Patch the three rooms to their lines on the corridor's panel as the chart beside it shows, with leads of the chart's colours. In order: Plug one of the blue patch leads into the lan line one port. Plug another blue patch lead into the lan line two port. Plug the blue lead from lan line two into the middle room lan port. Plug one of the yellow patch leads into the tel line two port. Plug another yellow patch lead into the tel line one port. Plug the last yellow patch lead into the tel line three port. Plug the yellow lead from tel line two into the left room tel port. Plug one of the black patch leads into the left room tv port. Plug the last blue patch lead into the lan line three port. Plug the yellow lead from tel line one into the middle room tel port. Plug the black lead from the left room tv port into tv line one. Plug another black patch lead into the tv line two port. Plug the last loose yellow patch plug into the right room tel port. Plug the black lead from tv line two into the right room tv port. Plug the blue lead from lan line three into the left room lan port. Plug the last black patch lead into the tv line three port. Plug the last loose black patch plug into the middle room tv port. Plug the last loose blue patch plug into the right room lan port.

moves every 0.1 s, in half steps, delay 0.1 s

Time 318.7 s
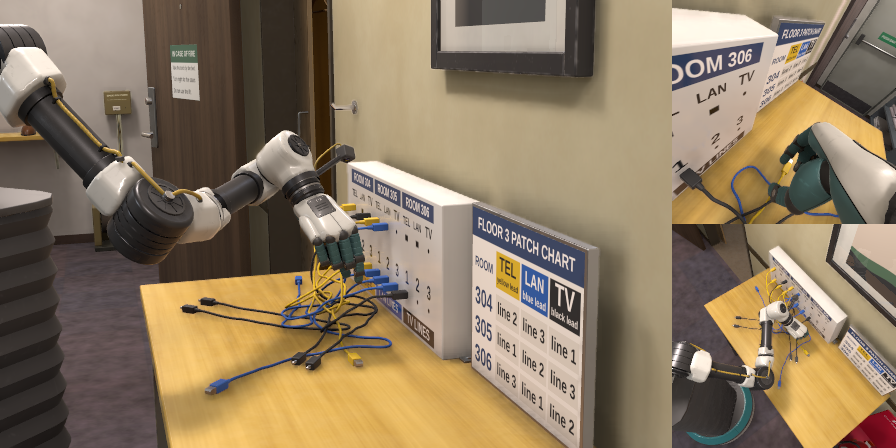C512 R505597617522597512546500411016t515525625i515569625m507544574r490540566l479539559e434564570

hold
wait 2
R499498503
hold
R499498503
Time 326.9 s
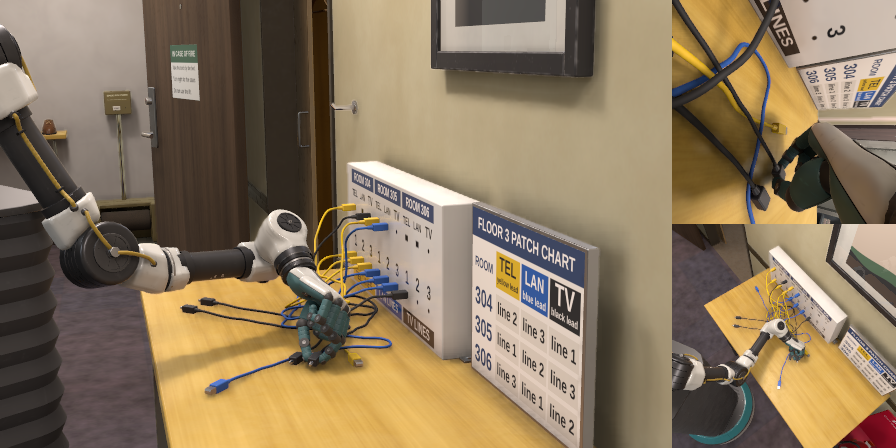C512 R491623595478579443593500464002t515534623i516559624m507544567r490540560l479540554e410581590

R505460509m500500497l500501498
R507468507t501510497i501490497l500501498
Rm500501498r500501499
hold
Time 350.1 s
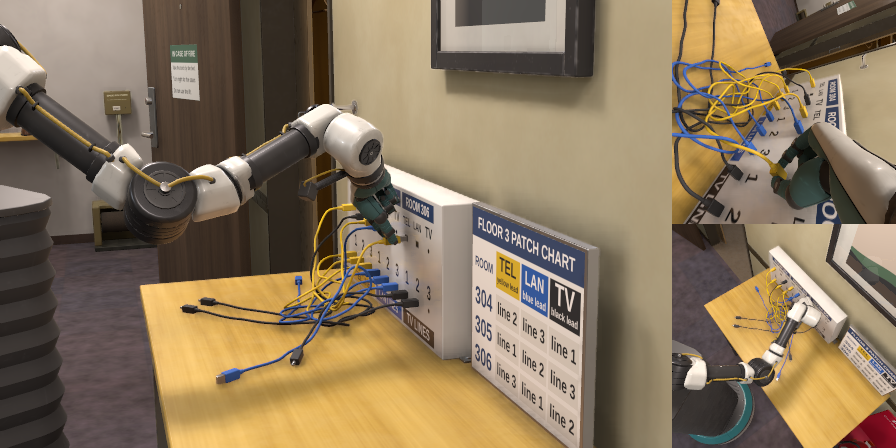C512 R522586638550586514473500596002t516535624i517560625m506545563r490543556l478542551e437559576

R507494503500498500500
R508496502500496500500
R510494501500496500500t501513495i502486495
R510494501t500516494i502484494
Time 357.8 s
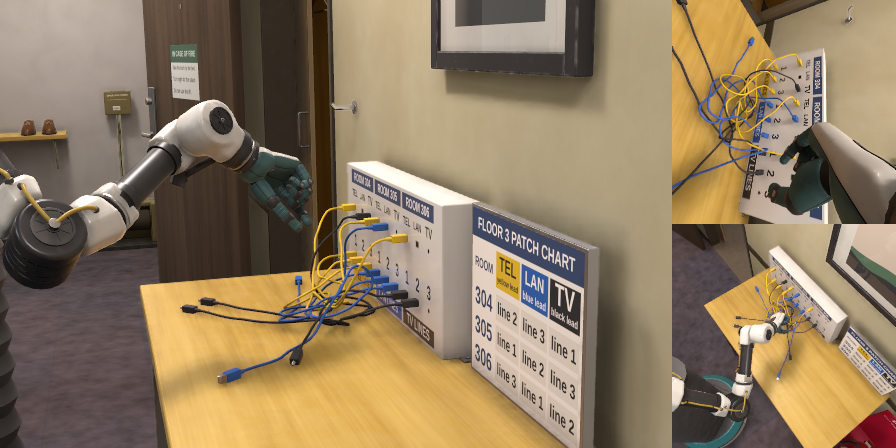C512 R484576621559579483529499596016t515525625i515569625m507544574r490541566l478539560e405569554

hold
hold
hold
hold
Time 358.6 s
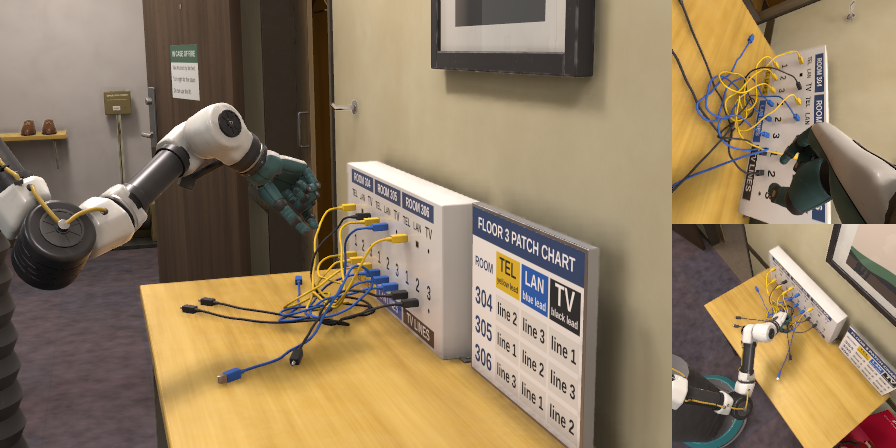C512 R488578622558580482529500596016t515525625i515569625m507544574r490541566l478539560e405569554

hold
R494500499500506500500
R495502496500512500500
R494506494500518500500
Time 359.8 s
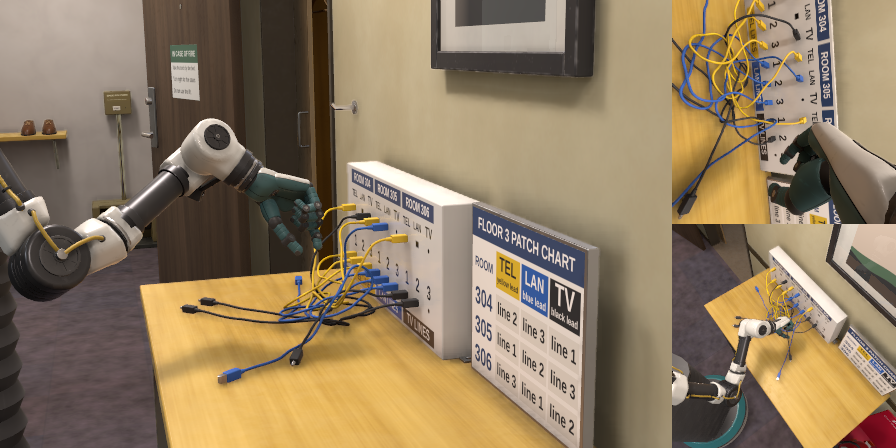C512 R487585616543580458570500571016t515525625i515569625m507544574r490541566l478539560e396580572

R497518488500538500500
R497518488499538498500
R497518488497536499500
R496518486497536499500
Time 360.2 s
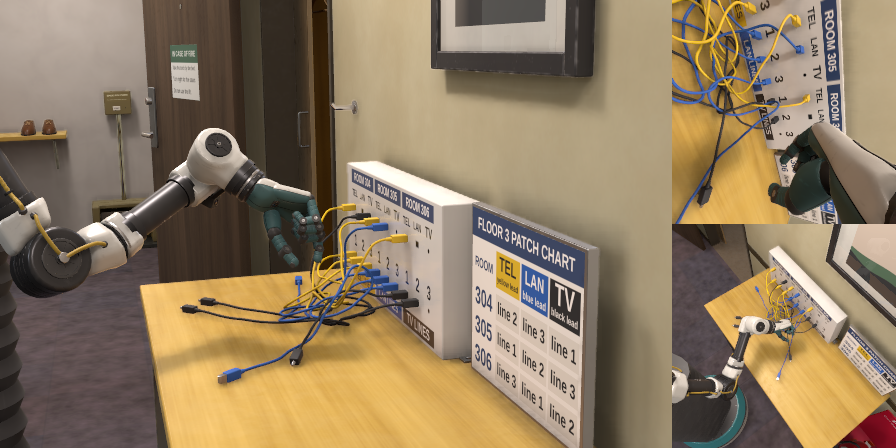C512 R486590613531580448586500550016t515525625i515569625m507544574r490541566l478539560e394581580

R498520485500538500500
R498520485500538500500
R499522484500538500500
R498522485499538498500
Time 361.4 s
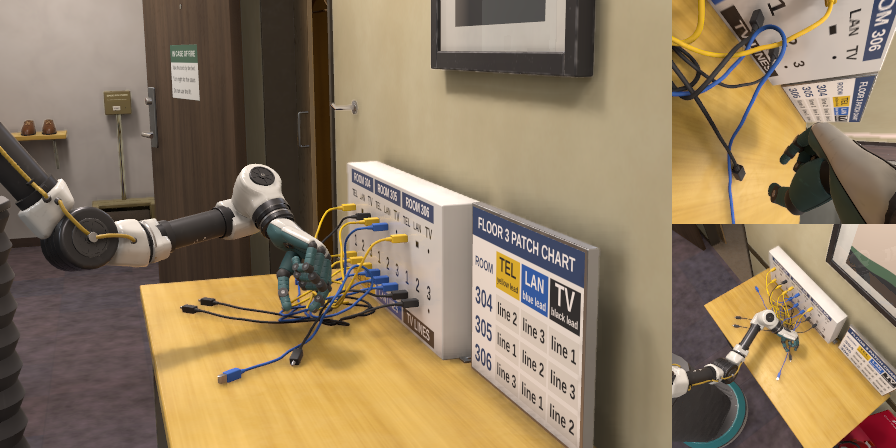C512 R485607603483579441596500473016t515525625i515569625m507544574r490541566l478539560e400576596

R498530489500524500500
R497530492
R496530493
R495520496
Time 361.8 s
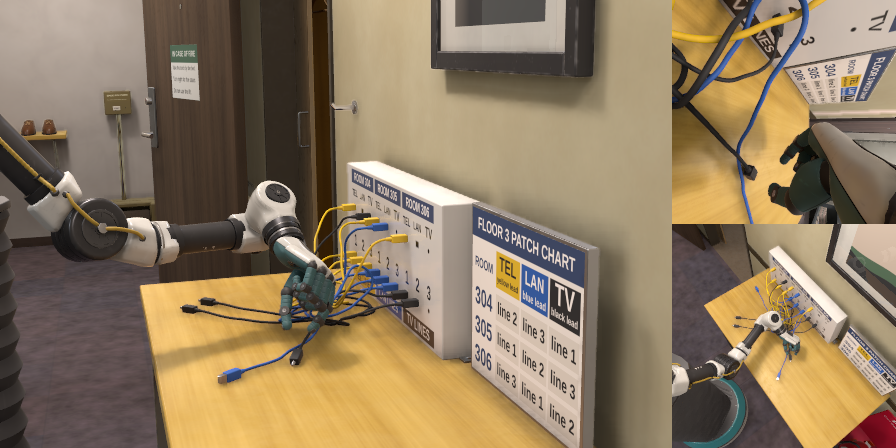C512 R485614601475579443592500460016t515525625i515569625m507544574r490541566l478539560e404573599

hold
hold
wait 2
R497496499500502500500
hold
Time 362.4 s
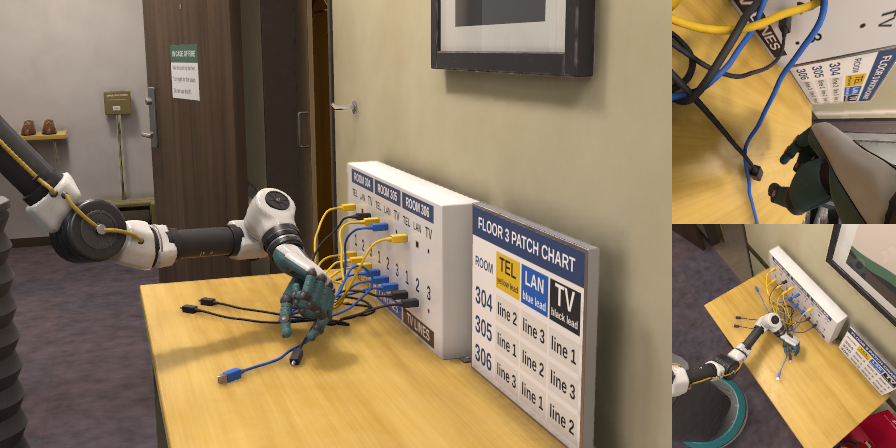C512 R484616600475579443592500460016t515525625i515569625m507544574r490541566l478539560e403574599

R497494499
hold
hold
hold
R494506499511492495500
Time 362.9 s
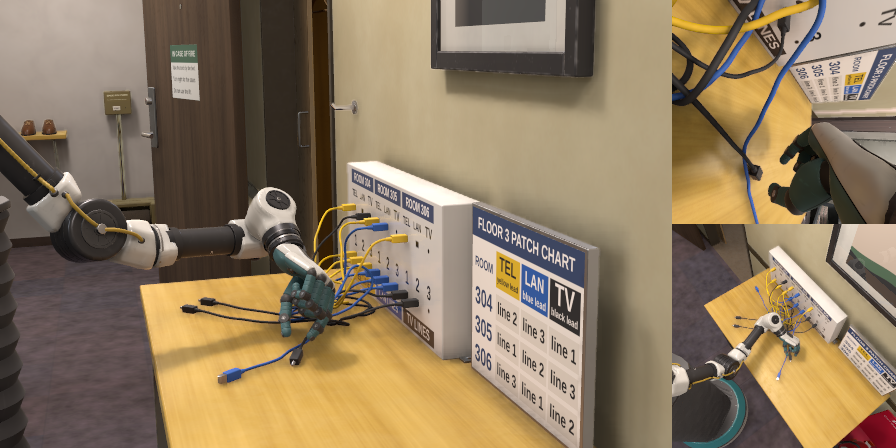C512 R484616600475579444591500459016t515525625i515569625m507544574r490541566l478539560e403573599

R491514496523486491500
R487518494529484489500
R490516495529484489500
R491514496525486491500
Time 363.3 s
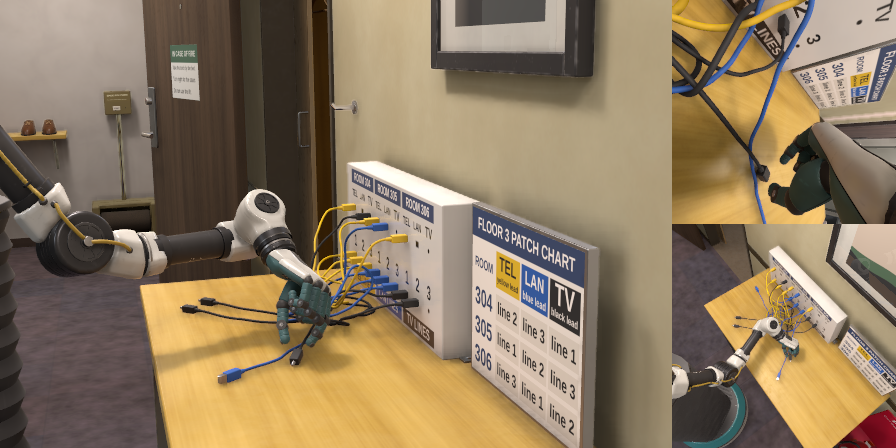C512 R483620600484588455595500468016t515525625i515569625m507544574r490541566l478539560e397579588

R493512497521488492500
R496514500513492494500
R497516502
R498512501502500499500
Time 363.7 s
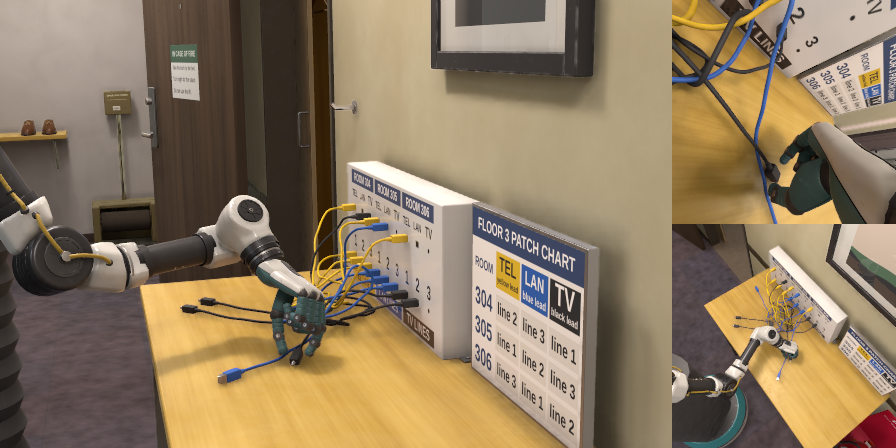C512 R483623600491593465597500475016t515525625i515569625m507544574r490541566l478539560e394581582

R498508501
R497504499
hold
hold
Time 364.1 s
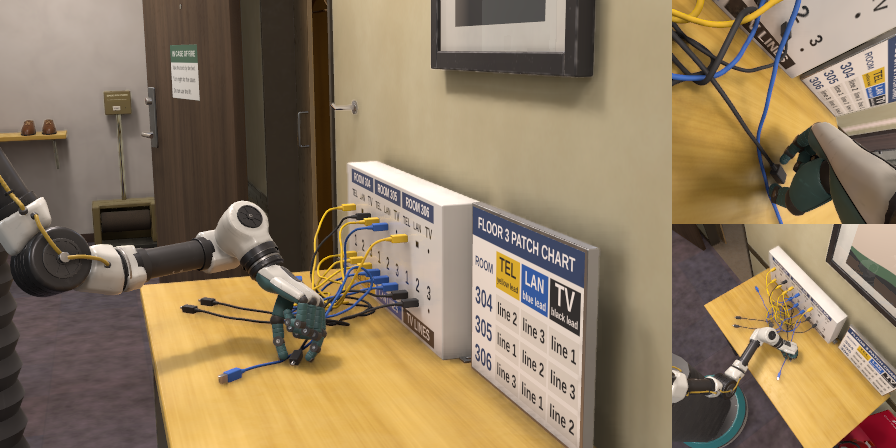C512 R483625600492593465597499475016t514525624i515569625m507544574r490541566l478539560e394581582

Rt501512500i501488500
Rt501506499i501493499m500500499l501500499
Rt501501500i500496500m499500500l501500500
Rt502506499i500496499
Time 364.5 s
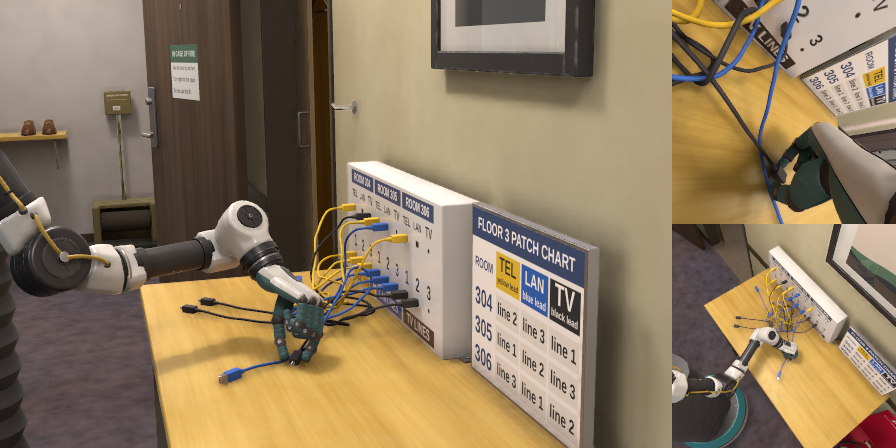C512 R483625600491593466597500475009t513529625i516561625m507544574r490541566l478539560e394581582

R499494498t503517496i502486496m500500498r500500498l500500498
R497484499t501506500i500496500m500499500r499500500l500499500
R500470500t502508498i501494498
R501458502t503518494i503483494m500500498r500500498l500500498
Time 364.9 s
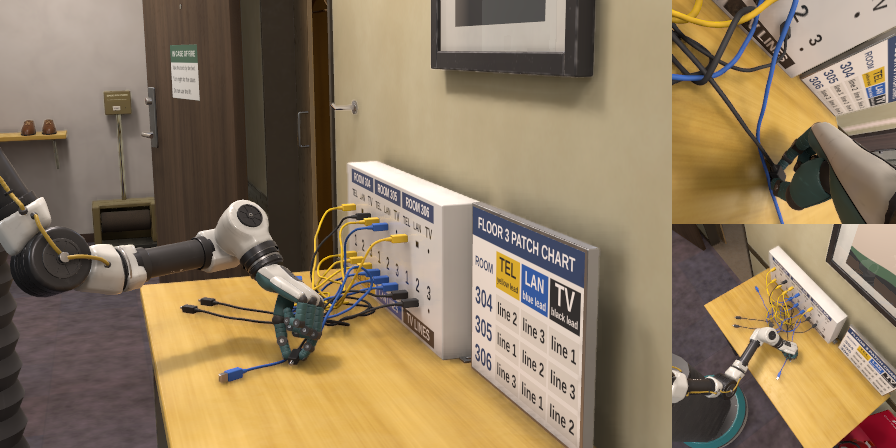C512 R483624600491593465597500475003t514532624i516558625m506544573r490540565l479539558e394581581

R507456503t504528488i505473487m500500497l501500497
R509462504m500500497r500500497
R507476503m500500497r500500497l501501497
Rm500500497
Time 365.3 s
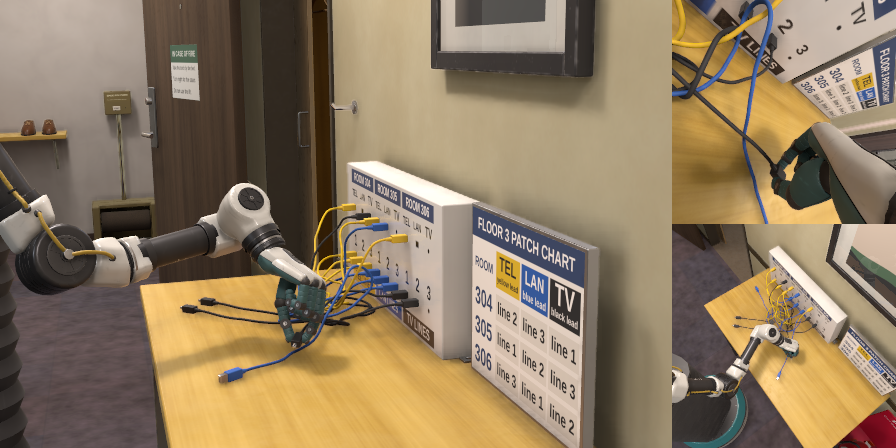C512 R484617600491593465597500475001t514534624i517558625m506543571r490540563l479539556e396580581

Ri504473487m500500497r500500497l500500498
Rm500500497r500501497l500500498
hold
Ri504473487m500500497r500501498l500501498
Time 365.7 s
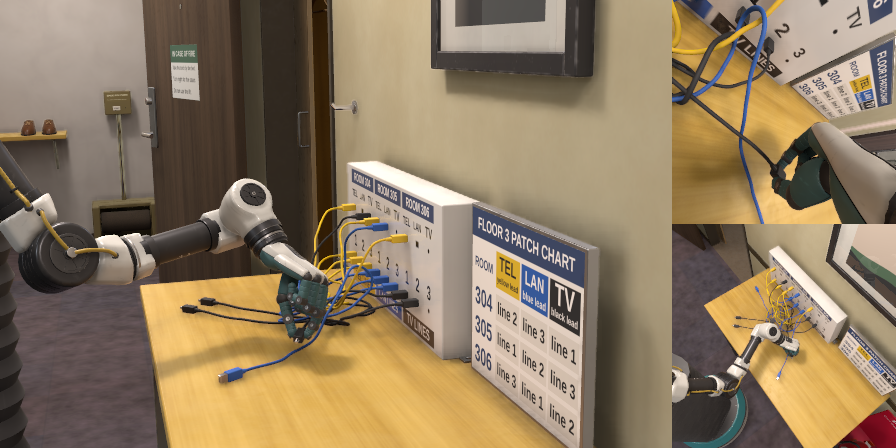C512 R485616600491593465597500475001t514534624i517558625m506543567r490540559l479539554e397580582

hold
R498492501500498500500m500500497r499501498l500501499
R498488501498492501500
R500484500498484501500
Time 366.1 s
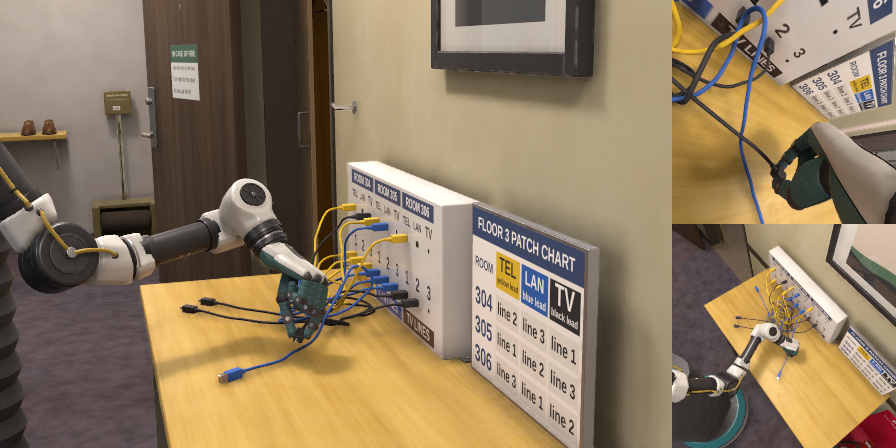C512 R485616600491593465597500475001t514534624i516558625m506544564r490541557l479540552e397580581

R501482502497478499500m500501499r500501499l500501499
R504478502497472499500
R505476504496466500500
R508474505496464500500
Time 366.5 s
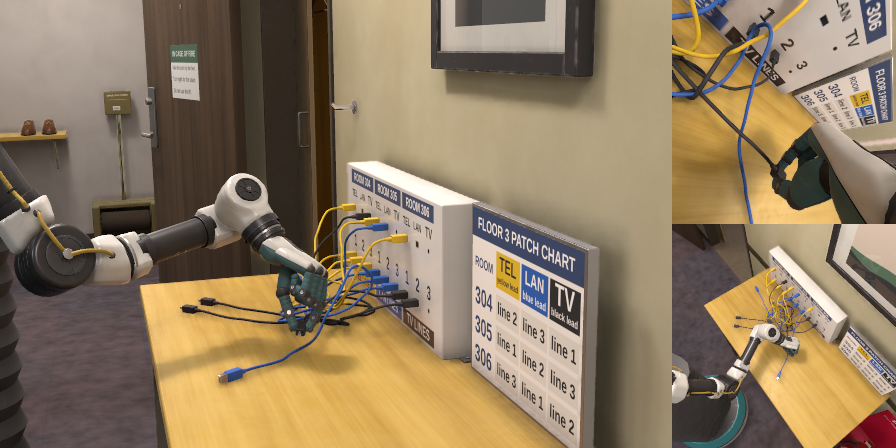C512 R486613601496593463599500489002t514534624i516558625m506544563r490542556l478542551e396580578

R508474505496462500500
R509476504497462499500
R509476504497462499500
R509476504496464498500
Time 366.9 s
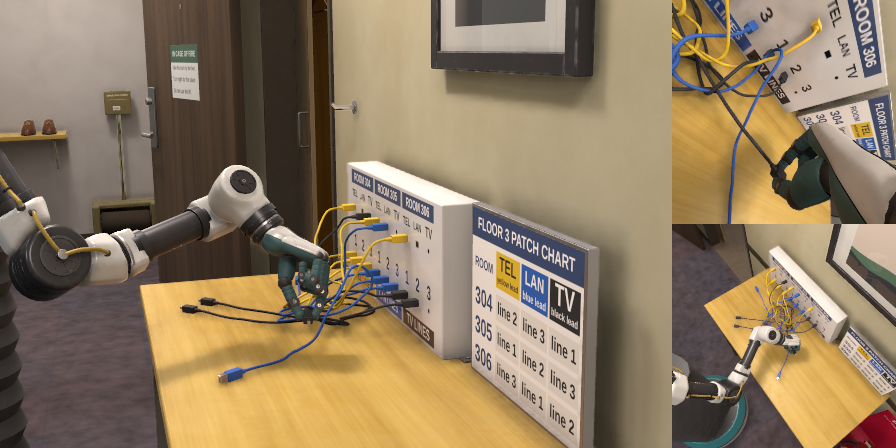C512 R488608601508591460598500519002t514534624i516558625m506545563r490543556l478542551e397579570

R509476504496462498500
R512476504496462498500
R514476503496462498500
R513476506496462498500
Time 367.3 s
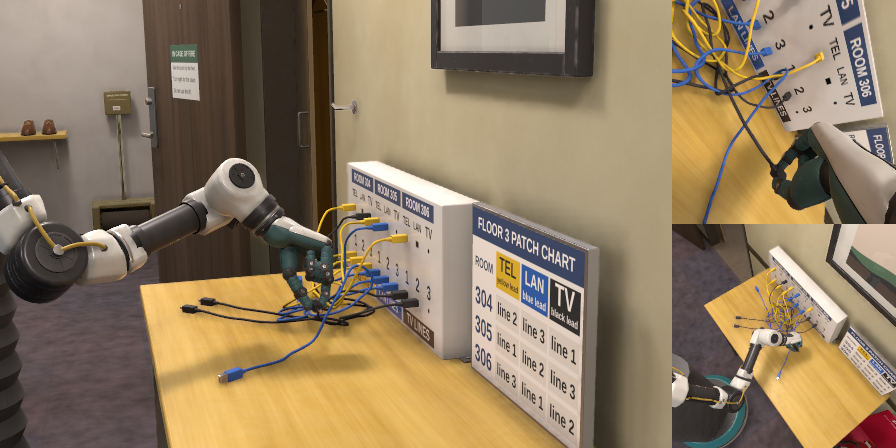C512 R491604602518590461591500542002t514534624i516558625m506545563r490543556l478542551e398577564

R512478504496462498500
R514476503497464499500
R514476503497464499500
R515478505498462497500
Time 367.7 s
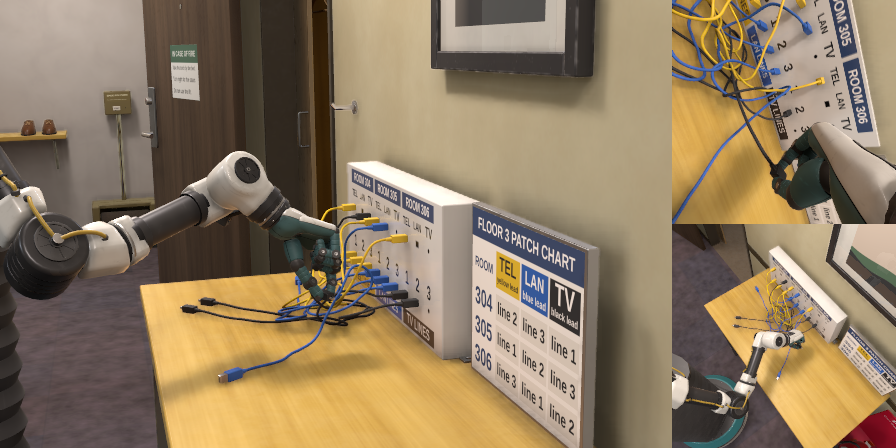C512 R495600603530589465577500564002t514534624i516558625m506545563r490543556l478542551e401573556

R517478504498462497500
R518476503498462497500
R518478503498462497500
R519480505500462496500
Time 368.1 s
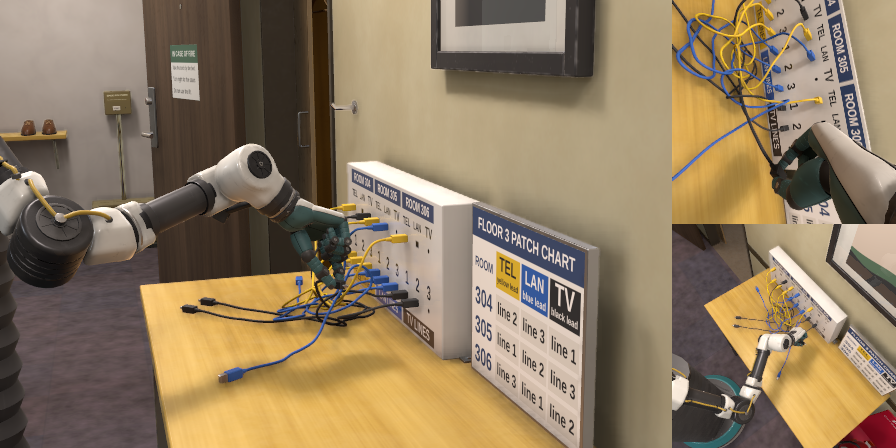C512 R499596604540587472557500582002t514534624i516558625m506545563r490543556l478542551e406566548

R521478503500462496500
R521478503498462497500
R524480504498462497500
R525480506500462496500
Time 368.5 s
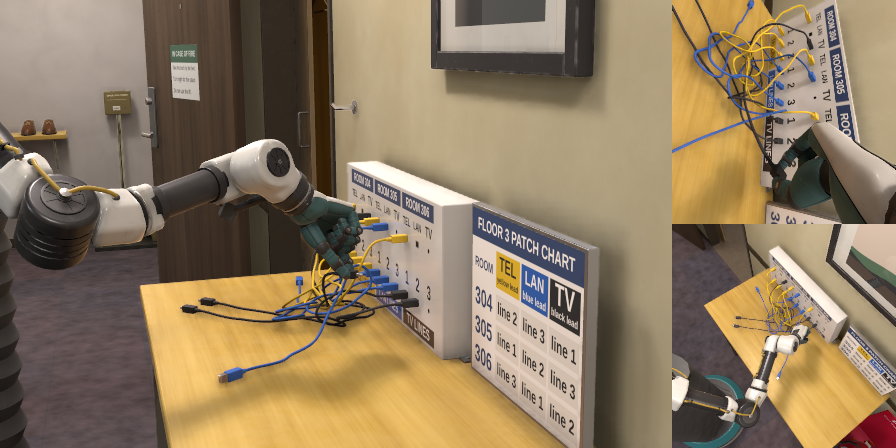C512 R504592605548586483533500594002t514534624i516558625m506545563r490543556l478542551e410558543

R526480505500462496500
R529480505500462496500
R532480506500462496500
R535482507500464496500
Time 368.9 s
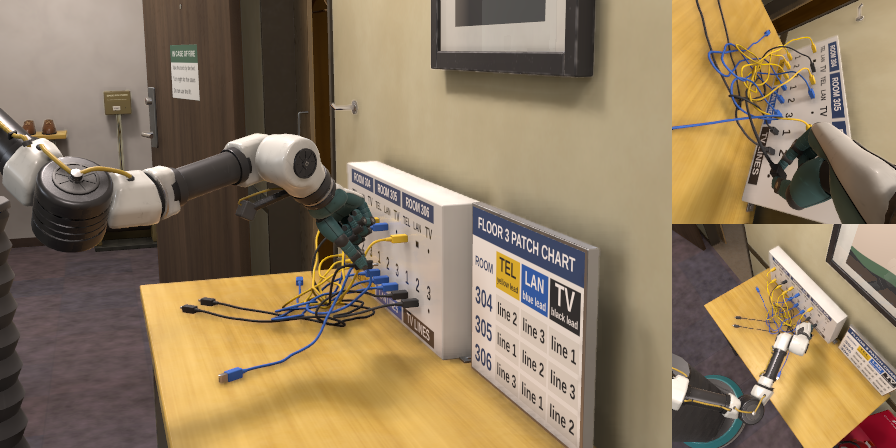C512 R511588607554584498504500600002t515534624i516558625m506545563r490543556l478542551e417552546

R539484506500464496500
R543488509500466496500
R544490510501474497500
R542494514501484497500
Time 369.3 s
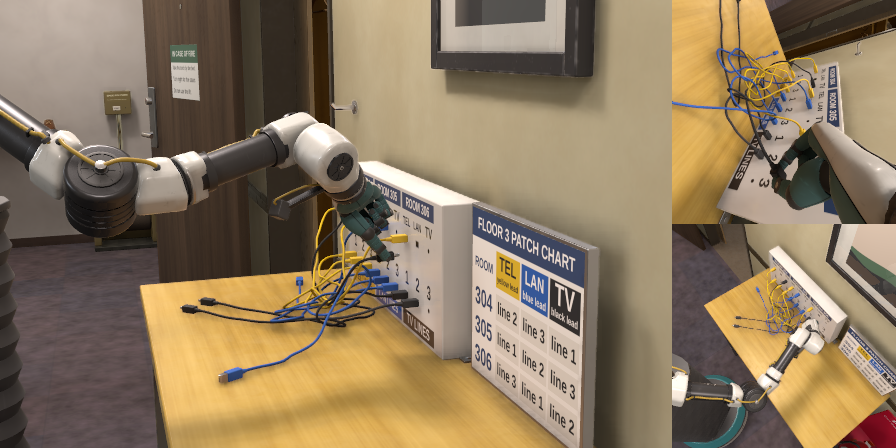C512 R519586608556583510482500598002t515534624i516558625m506545563r490543556l478542551e423550556

R538498512
R524500509
R509496504
hold
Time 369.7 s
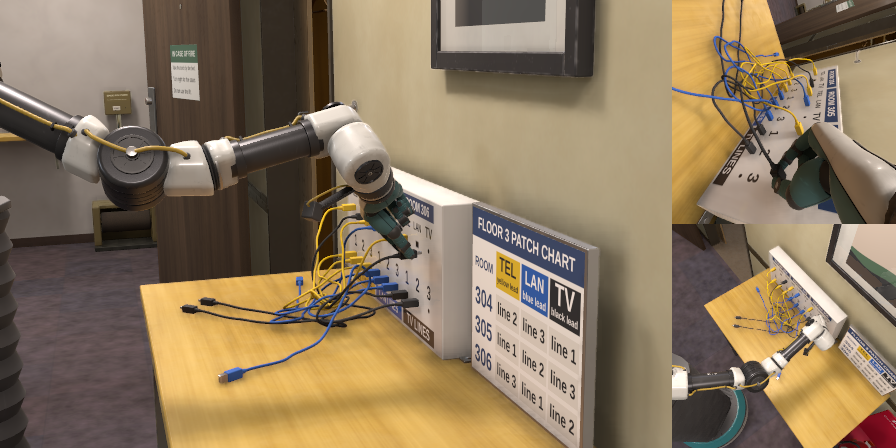C512 R527587611555582515475499597002t515534624i516558625m506545563r490543556l478542551e430545570

hold
hold
hold
hold
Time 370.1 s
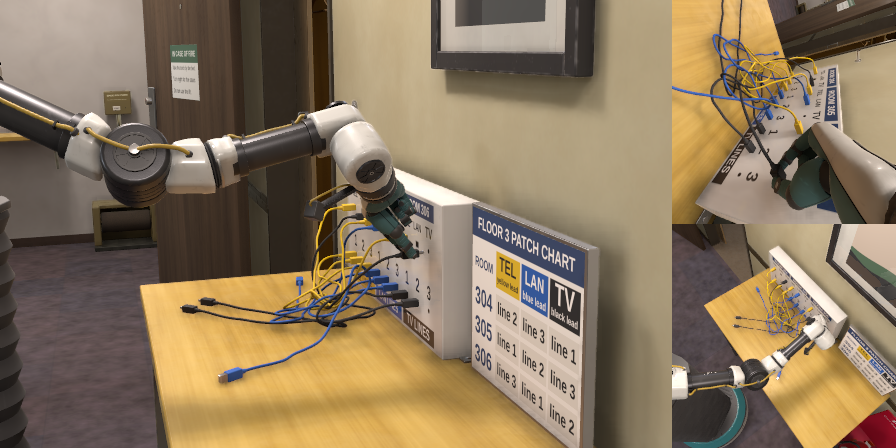C512 R527586611556582514476500597002t515534624i516558625m506545563r490543556l478542551e430545571

hold
R494496501
hold
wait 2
R499494503498496501500
